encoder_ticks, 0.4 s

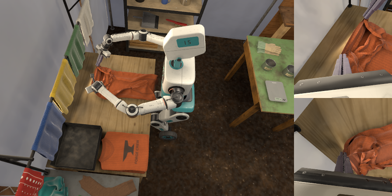R joints 81 25 -68 57 82 -69 -26, 704 -134 894, 38 38 -84, -79 61 -8, 2. L joints 86 24 -79 58 -91 63 -22, 701 106 894, 38 -38 -84, -79 -61 -8, 3. Torso joints 281. Base. Camera 264 866 2304, -1 -46 -89, -99 -9 6
2967,2335,1269,2695,2986,1266,1750,2,3021,2324,1147,2708,1011,2770,1801,3,281,0,0,2048

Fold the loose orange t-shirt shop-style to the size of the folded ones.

2932,2282,1299,2565,2993,1348,1735,0,2975,2275,1172,2581,1027,2692,1786,0,281,0,0,2048
